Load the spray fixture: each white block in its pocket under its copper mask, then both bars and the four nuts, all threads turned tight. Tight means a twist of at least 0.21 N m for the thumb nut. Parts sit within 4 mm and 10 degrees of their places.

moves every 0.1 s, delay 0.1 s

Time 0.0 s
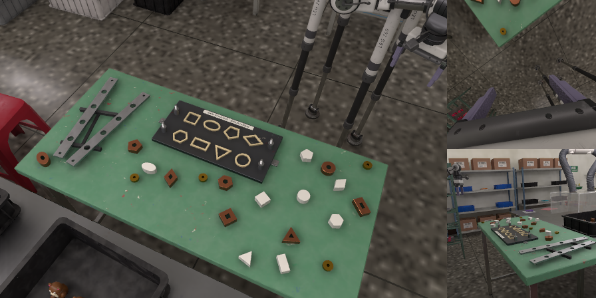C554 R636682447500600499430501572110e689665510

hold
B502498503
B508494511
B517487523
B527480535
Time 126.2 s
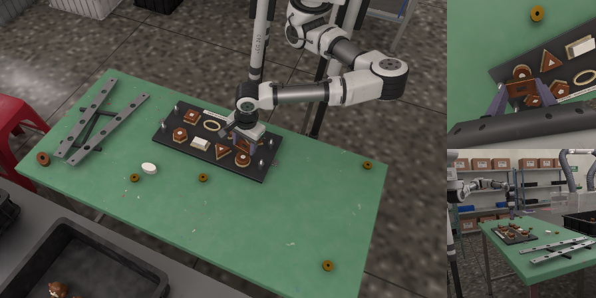C554 R507730417501600499420501559054e594659415

R449503524500490501500e446500485
R450505523500491501500e447503488
R453508521500492500500e448504491
R461512518500493500500e454505495
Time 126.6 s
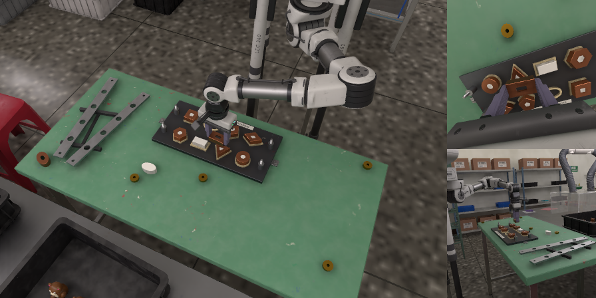C554 R489732426500600499413501549054e577659410

R470515514500495500500
R483516508500497501500
R493515503
R499510500
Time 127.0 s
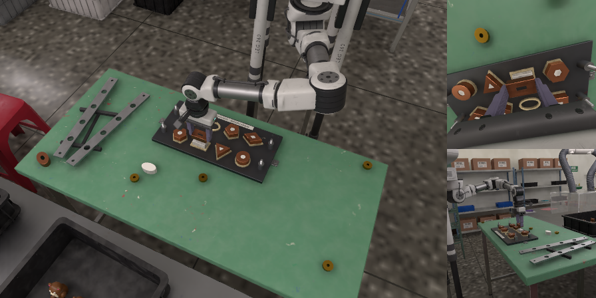C554 R476737432501600499410501543054e562662409

hold
hold
hold
R500500500
R500502500
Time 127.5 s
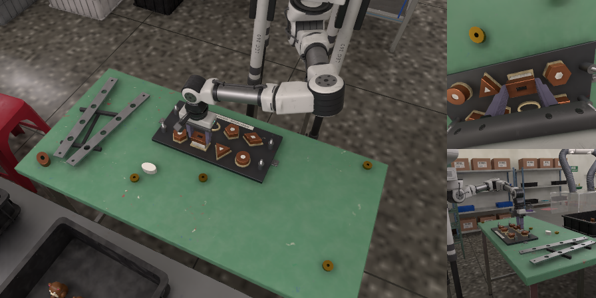C554 R476740432500600499409500542054e561663409

R500504500
R500505500
R500505500
R500506500
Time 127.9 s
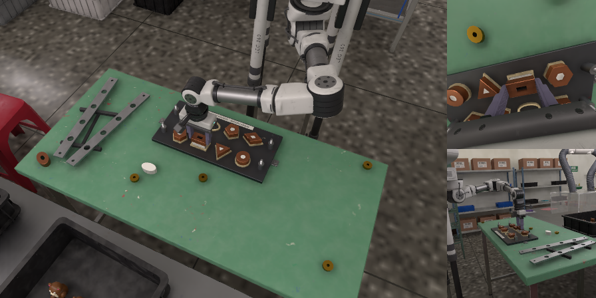C554 R476742432500600499409500542054e561664408

R500506500
R500506500
R500506500
R500506500
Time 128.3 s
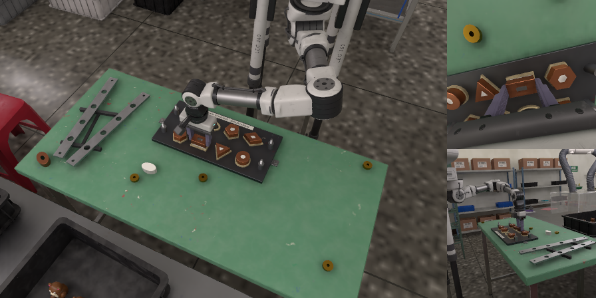C554 R476744432500600499409500542054e561666408

R500505500
hold
hold
R500501500500500500511
hold
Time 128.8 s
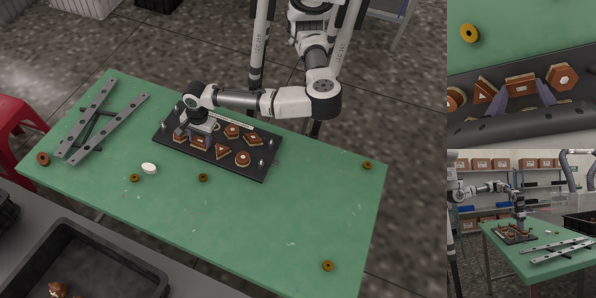C554 R476745432500600499409500542054e561667408

hold
hold
hold
hold
R500489500500500500479
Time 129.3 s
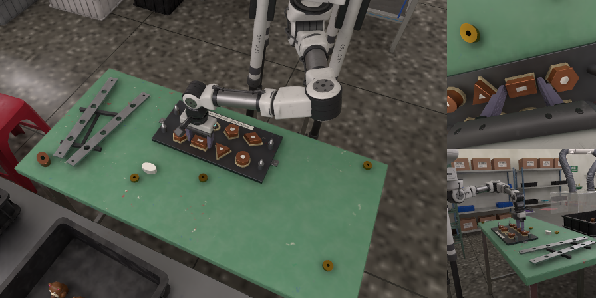C554 R476746432500600499409500542065e561667408

R498480499500501500500e501487502
R493478496500508500500e497487502
R488483493500515500500
R484488491500519500500
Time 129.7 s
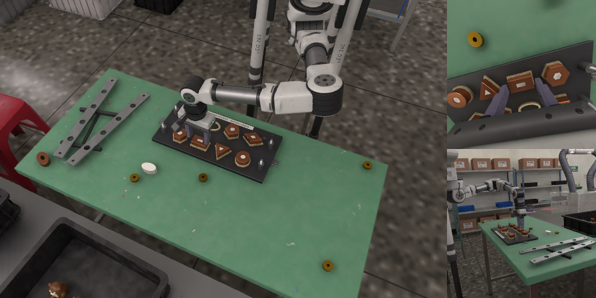C554 R473738431500600499414500551044e560663409

R483492490500520500500
R481495490500520500500
R481497489500519500500
R481498489500519500500e482501502
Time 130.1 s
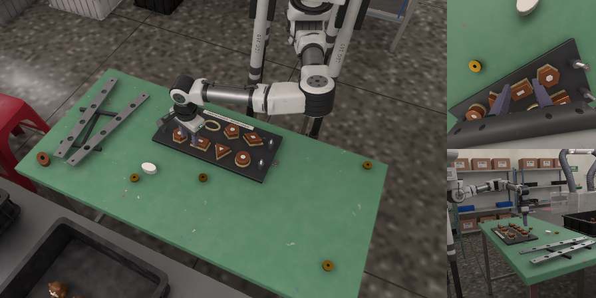C554 R466735426500600499432500573044e554665409

R481498489500520500500
R481498489500520500500
R480499489500520500500
R481500489500519500500
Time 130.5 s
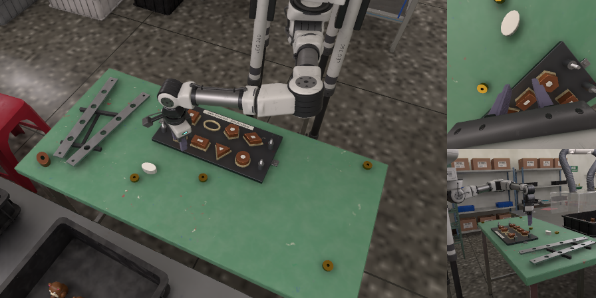C554 R458735422500600500455501589044e547666410

R480501489500519501500
R481501489499520501500e484504503
R481501489499520500500e482503504
R481501489500520500500e481501505
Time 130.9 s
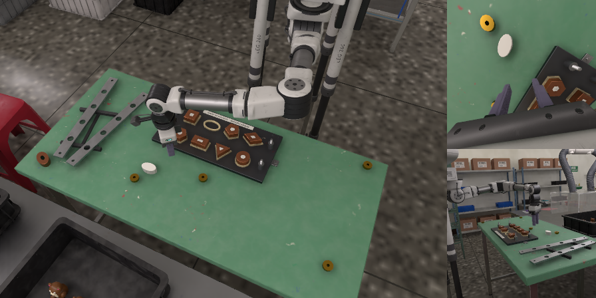C554 R450735418500600499481501598044e540668411

R481502489500519500500e481503505
R481502489500519501500
R480503490500520501500
R481505489500520500500
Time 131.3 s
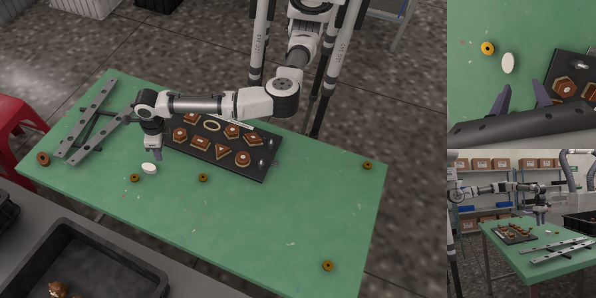C554 R442736413500600500508500600044e533671413

R481506489499519500500
R482509490499517500500
R484512491500515500500
R490515494500509500500
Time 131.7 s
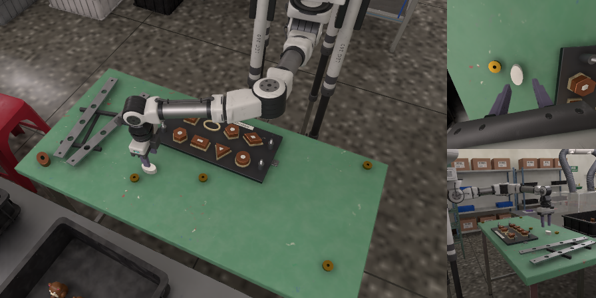C554 R435739409500600499532501595044e525674416

R495515497
R499509499e500503500
Re501499500
R500500500
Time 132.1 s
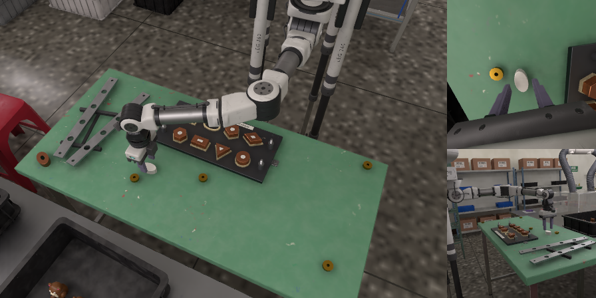C554 R434743408500600499535501594044e524676417

hold
hold
hold
R500507501
R500513500
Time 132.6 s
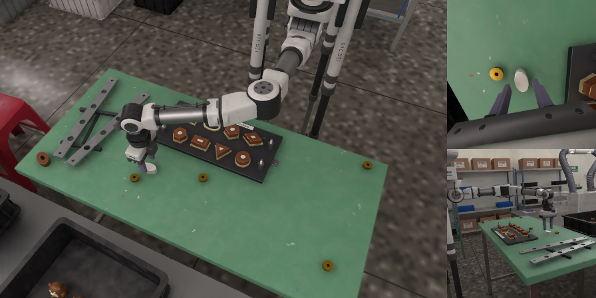C554 R434743408500600499535501594044e524677417

R500516500
R500513500
R500508501
R500503500
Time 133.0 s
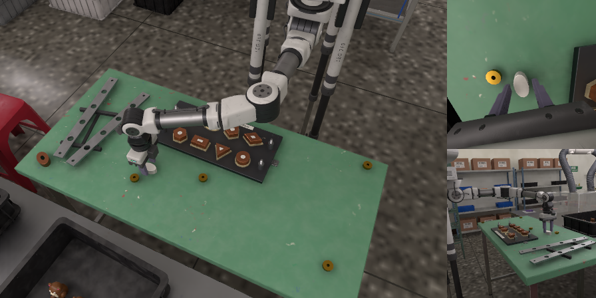C554 R434749409500600499535501594044e523680417

hold
R500500500500500500460
R500500500500500500460
R500500500500500500460
R500500500500500500465
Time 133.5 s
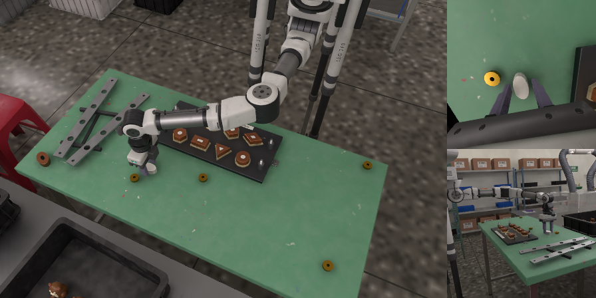C554 R434749409500600499535501594030e523680417

hold
hold
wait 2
R501489501
R505477504
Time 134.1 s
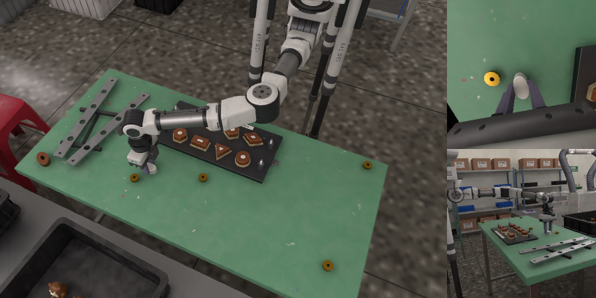C554 R434749409500600499535501594028e523680417

R514468512500501501500e517481492
R525469521500502500500e528479489
R534475528500502500500e534481488
R538483533e536486489
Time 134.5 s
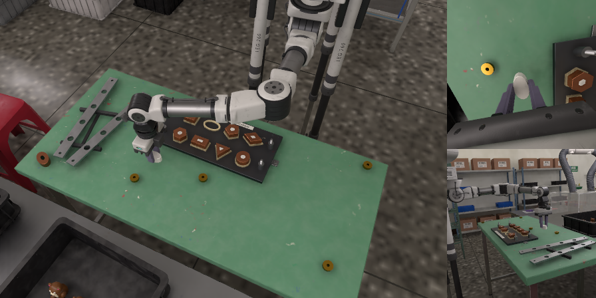C554 R441737414499600498537502593028e530674414

R541491536501502499500e535489491
R541494536501502499500e532489493
R542497536501502499500
R542499536
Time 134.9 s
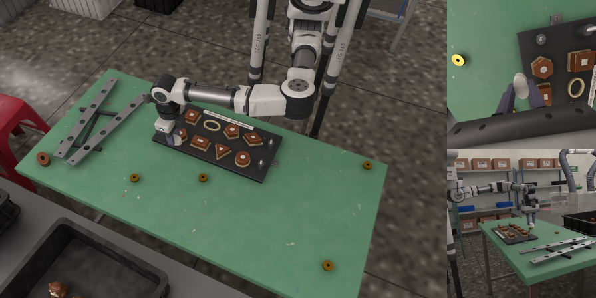C554 R459733430499600499539502592028e547667409

R542502536501502499500
R541504536e525496498
R539506535500502500500
R537508532500502500500
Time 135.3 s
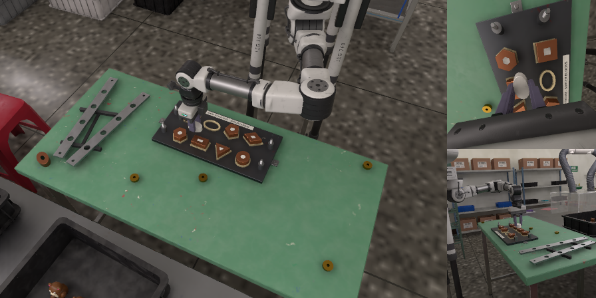C554 R476735444500600498541502591028e558666408

R530512526
R522516519
R513517512
R505515505
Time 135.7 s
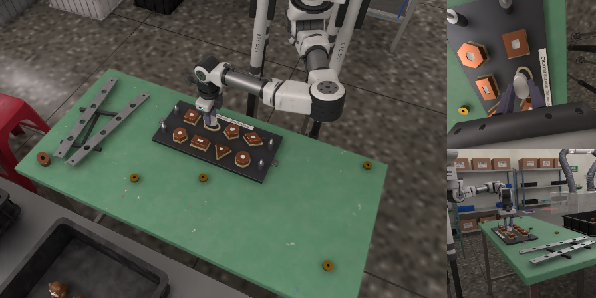C554 R485741453500600499542501591028e563669408

R501509501
hold
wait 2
R500501500
R499503500
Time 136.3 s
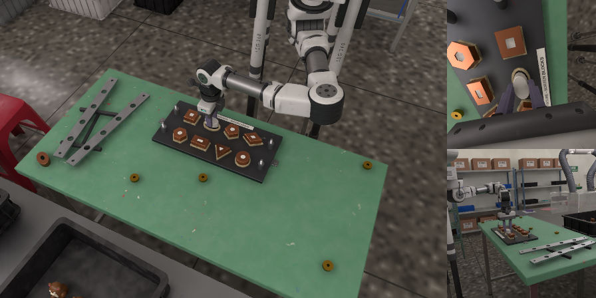C554 R486743453500600499542501591028e563670408

R499505500
R500506501
R500506500
R500506500
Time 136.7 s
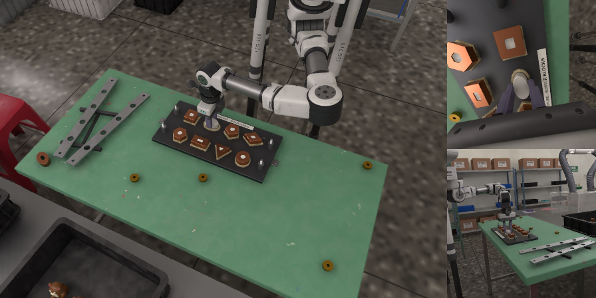C554 R486745453500600499542501591028e562672407

R500504500e499499500
hold
hold
hold
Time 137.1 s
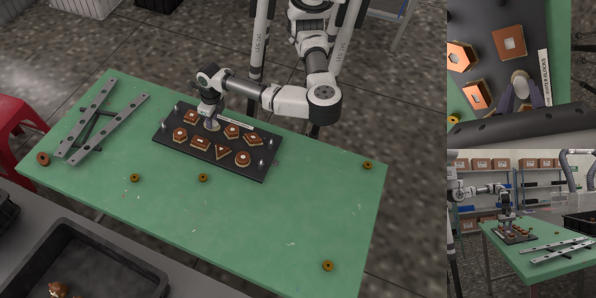C554 R485746453500600499542501591028e562671407

R500502500500500500511
hold
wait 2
R500500500
hold
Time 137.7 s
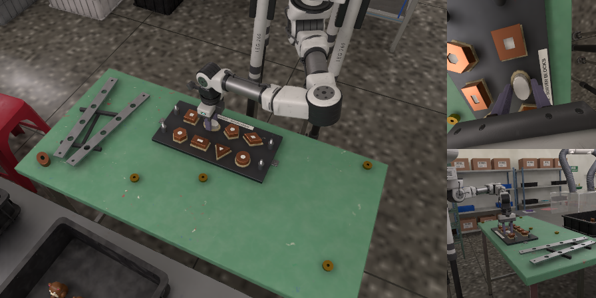C554 R485747453500600499542501591039e562672407

hold
hold
R500491500
R500482500
R500476500
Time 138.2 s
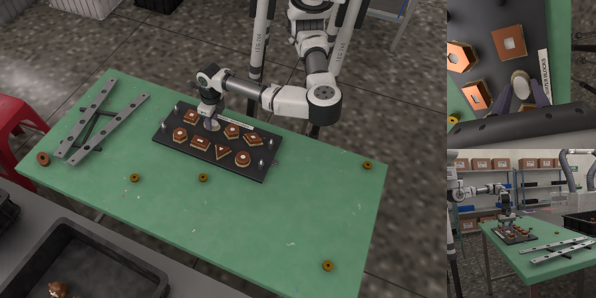C554 R485744453500600499542501591039e562670408

R500476500
R500479500e504487501
R500484500
R500492500
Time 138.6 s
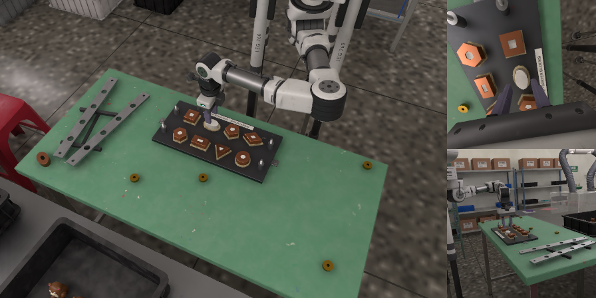C554 R486735453500600499542501591039e563665408

R500497499
hold
hold
hold
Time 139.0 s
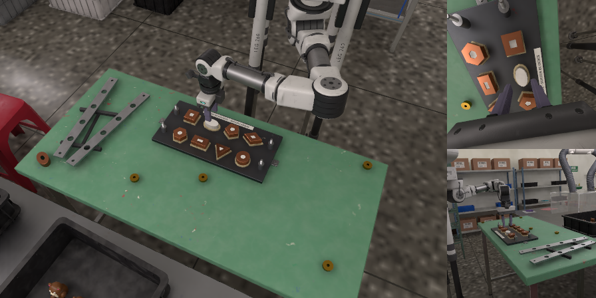C554 R486734453500600499542501591039e564665408

B500499500
B499496500
B498492500
B497488500
B496484500
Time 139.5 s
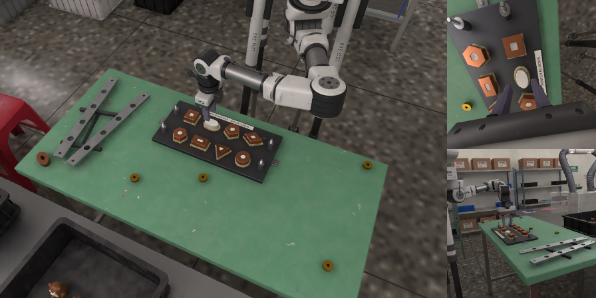C554 R483734454500600499542501591039e561665409

B495480500
B494476499
B493472499
B492469499
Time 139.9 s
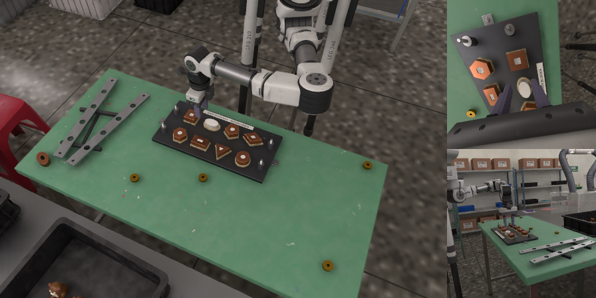C554 R474734458500600499542501591039e552665413

B491466500
B490463500
B490460500
B489458499
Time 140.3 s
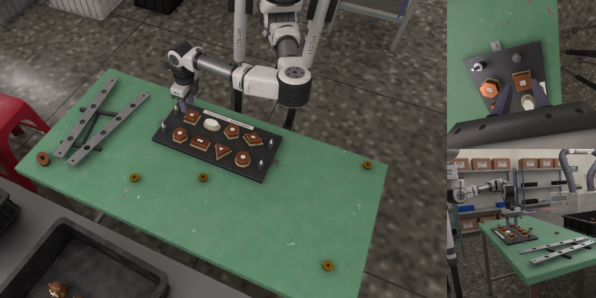C554 R460734465500600499542501591039e538665420

B489456499
B488455499
B488454500
B488453500
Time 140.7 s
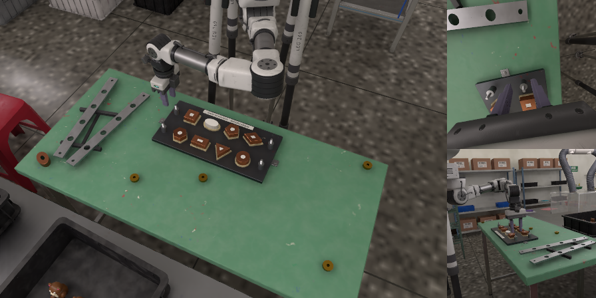C554 R443734473500600499543501590039e521665428

B488452499
B488452499
B488453499
B488454500
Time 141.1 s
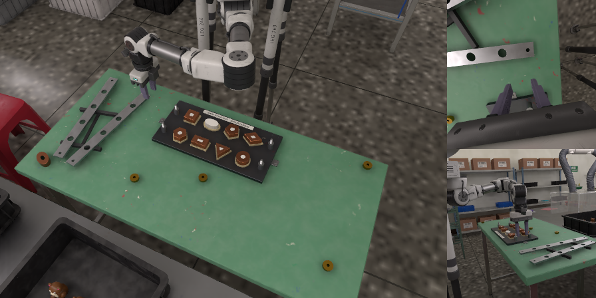C554 R425734482500600499543501590039e502665436

B488455499
B488456499
B489458499
B490460500
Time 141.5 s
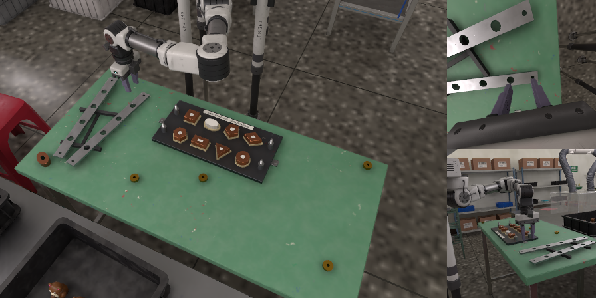C554 R408734490500600499543501590039e485665444

B491463500
B491466500
B492469499
B493472499
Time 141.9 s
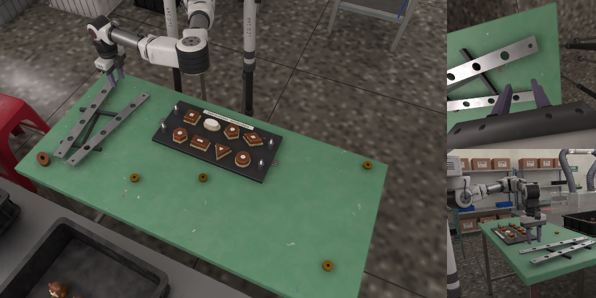C554 R394734496500600499543501590039e472665451

B494476499
B495480500
B496484500
B497487500
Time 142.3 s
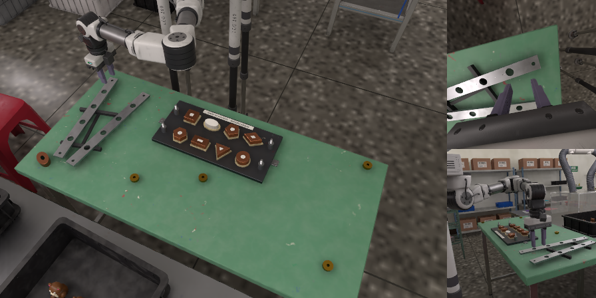C554 R386734500500600499543501590039e464665454

B498492500
B499496500
hold
hold
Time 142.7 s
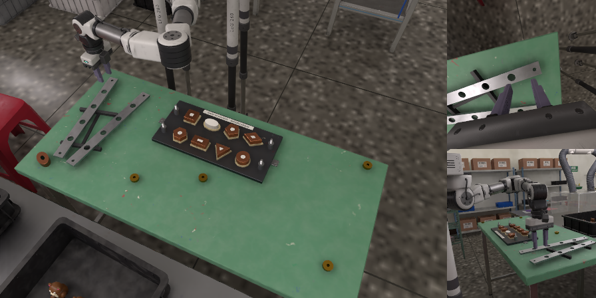C554 R384734501500600499543501590039e462665455

hold
hold
R496491492500501500512
R491483481500503500500
R483482466500505500500
